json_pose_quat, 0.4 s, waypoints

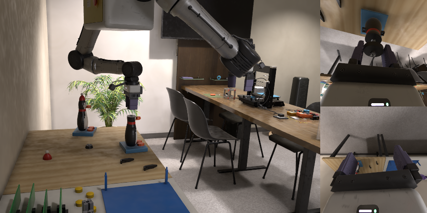R 536 -104 1135, 0 0 -100, 0 -100 0, 94. L 138 177 1015, 0 0 -100, 8 100 0, 47. Base. Camera -377 -1110 1323, 45 87 -22, 89 -45 4
{"right": {"position": [0.536, -0.104, 1.135], "rotation": [0.000, 1.000, 0.000, 0.000], "gripper": 0.094}, "left": {"position": [0.138, 0.177, 1.015], "rotation": [0.001, -0.042, -0.999, -0.001], "gripper": 0.047}, "base": [0.000, 0.000, 0.000]}

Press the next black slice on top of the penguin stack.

{"right": {"position": [0.536, -0.104, 1.136]}, "left": {"position": [0.137, 0.177, 0.994], "rotation": [0.001, -0.043, -0.999, -0.001], "gripper": 0.038}, "base": [0.000, 0.000, -0.001]}
